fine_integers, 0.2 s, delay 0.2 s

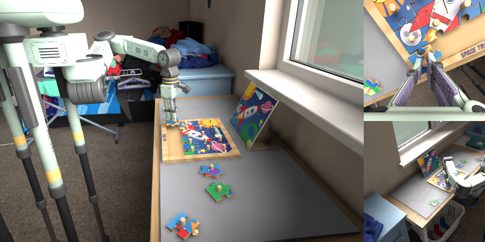R 518 107 61, 0 0 -100, -50 -86 0, 9. Base. Camera 472 -826 452, 9 91 -41, 99 -11 -3
51820,10675,6074,-30318,8163,-29,917,0,0,0

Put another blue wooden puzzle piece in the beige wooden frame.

51871,10613,5313,-30341,8040,-29,724,5,15,1
